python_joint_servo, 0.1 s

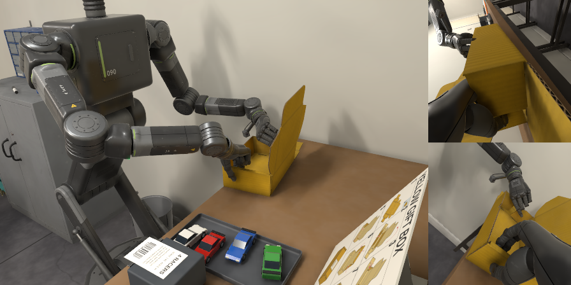R joints 61 19 -82 74 101 -46 -61, 462 59 852, 7 18 -98, -12 98 17, 17, tips 14 30 124, 23 62 124, 6 60 124, -11 43 55, -22 41 51. L joints -1 25 10 90 93 -51 -143, 498 308 851, 91 -2 -42, -3 99 -13, 0, tips 15 -39 124, 16 -56 126, 6 -45 63, -10 -43 56, -22 -42 51. Torso joints 356. Base. Camera 970 -731 1390, -54 73 -41, 82 57 -5
right.servo_j([1.069, 0.328, -1.428, 1.287, 1.756, -0.810, -1.061])
right.gripper.move(0.017)
right.move_thumb(0.014, 0.030, 0.124)
right.move_index(0.023, 0.062, 0.124)
right.move_middle(0.006, 0.060, 0.124)
right.move_ring(-0.011, 0.043, 0.055)
right.move_little(-0.022, 0.041, 0.051)
left.servo_j([-0.016, 0.428, 0.167, 1.564, 1.627, -0.889, -2.498])
left.gripper.move(0.000)
left.move_thumb(0.015, -0.039, 0.124)
left.move_index(0.016, -0.056, 0.126)
left.move_middle(0.006, -0.045, 0.063)
left.move_ring(-0.010, -0.043, 0.056)
left.move_little(-0.022, -0.042, 0.051)
torso.move(0.356)
base.move(0.000, 0.000, 0.000)

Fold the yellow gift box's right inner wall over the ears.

right.servo_j([1.145, 0.344, -1.412, 1.367, 1.741, -0.856, -0.946])
right.gripper.move(0.028)
right.move_thumb(0.014, 0.023, 0.124)
right.move_index(0.023, 0.071, 0.125)
right.move_middle(0.006, 0.070, 0.124)
right.move_ring(-0.011, 0.042, 0.057)
right.move_little(-0.022, 0.040, 0.052)
left.servo_j([-0.031, 0.448, 0.172, 1.628, 1.609, -0.883, -2.433])
left.gripper.move(0.004)
left.move_thumb(0.015, -0.031, 0.124)
left.move_index(0.015, -0.063, 0.125)
left.move_middle(0.006, -0.044, 0.066)
left.move_ring(-0.010, -0.041, 0.058)
left.move_little(-0.022, -0.041, 0.053)
